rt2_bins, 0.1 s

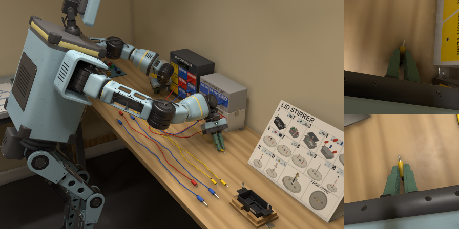R 560 -515 16, -4 -60 -80, -100 8 -1, 9. L 609 157 17, 5 61 -79, 100 -8 0, 9. Base. Camera -405 -1684 970, 46 76 -47, 86 -52 0

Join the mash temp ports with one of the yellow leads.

0 127 128 137 128 128 130 254 127 127 135 128 128 128 255 128 128 128
